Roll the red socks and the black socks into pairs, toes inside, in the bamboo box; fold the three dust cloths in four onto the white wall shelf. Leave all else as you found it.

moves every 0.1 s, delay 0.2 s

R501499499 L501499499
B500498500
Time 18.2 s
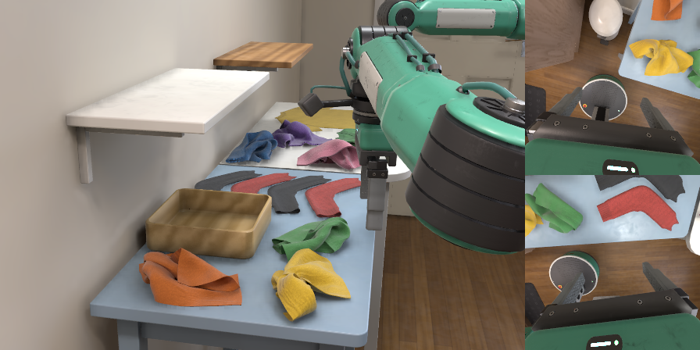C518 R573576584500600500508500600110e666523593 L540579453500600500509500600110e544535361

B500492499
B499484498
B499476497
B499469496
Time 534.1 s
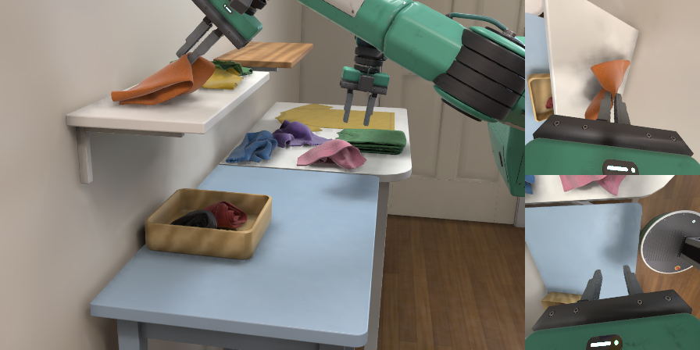C518 R561589630485599500599515497040e606532716 L471535510432572514429431514007e572529443

L511512498498500493500
L509512499498501493500
L508511500498501492500
L507511499498500492500
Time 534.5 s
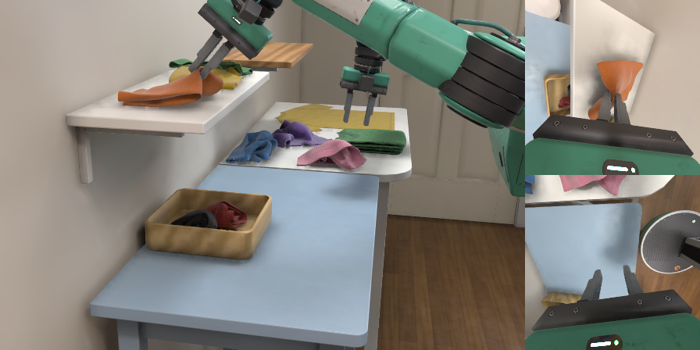C518 R561589630485599500599515497040e606532716 L475541509439579513423438516007e573530443

L506510500498500492500e496496505
L505510500499500493500
L503505500499500496500
hold
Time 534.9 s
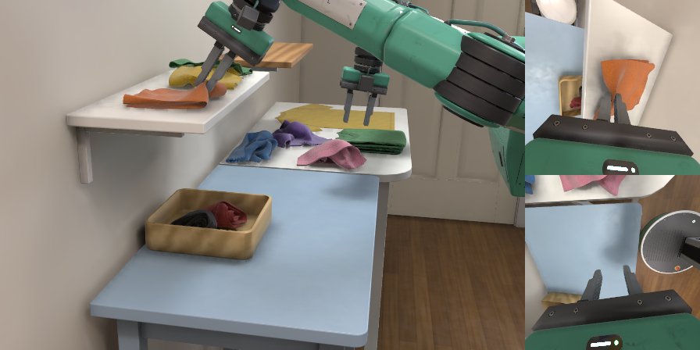C518 R561589630485599500599515497040e606532716 L478547509450586511416449518007e571529444

hold
hold
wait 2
L502500501500500500503
L502502501500500500515
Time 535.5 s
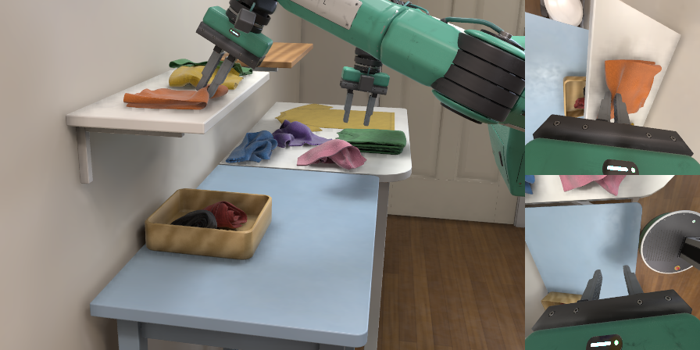C518 R561589630485599500599515497040e606532716 L478547508451586511415450518007e571529445

L503501500
L503499500
L503497500
L503497500
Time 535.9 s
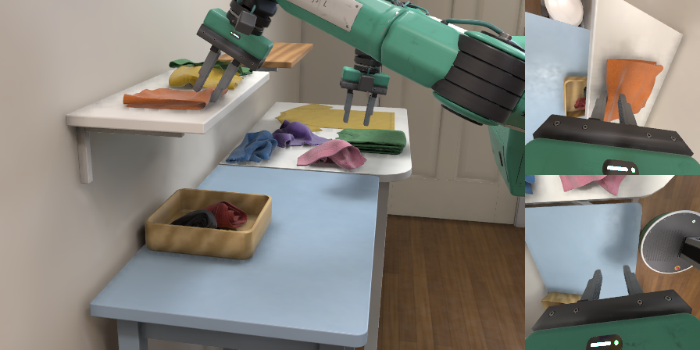C518 R561589630485599500599515497040e606532716 L478548508451587511415450518022e571530444

L505493499
L508489499500500500503
L510485499
L509484500
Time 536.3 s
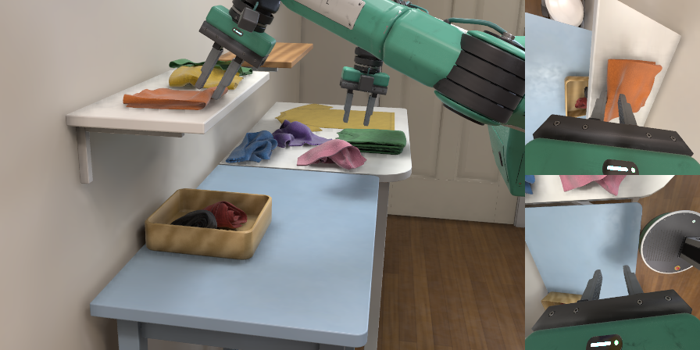C518 R561589630485599500599515497040e606532716 L480545508451587511415450518025e572529444

L508482501500500499500
L507480503499500498500
L507478505499500497500
L508477508499500497500e495484512
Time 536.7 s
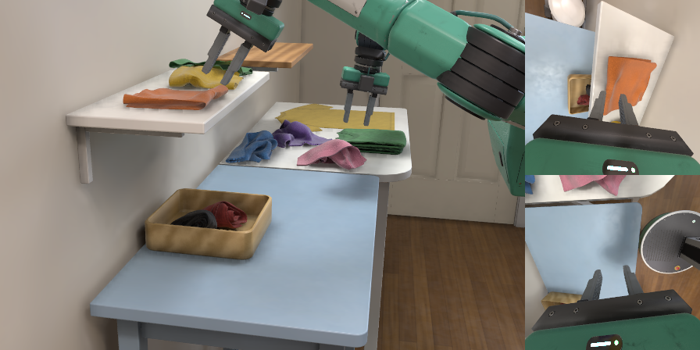C518 R561589630485599500599515497040e606532716 L483538508453588510414452518025e572527445

L507476510499500497500
L506476511499500497500
L504484508
hold
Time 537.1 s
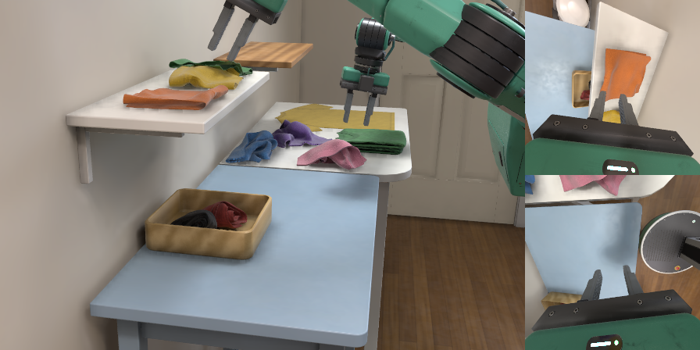C518 R561589630485599500599515497040e606532716 L485529512456590509412455519025e570521450

hold
hold
hold
L497499513499500496507
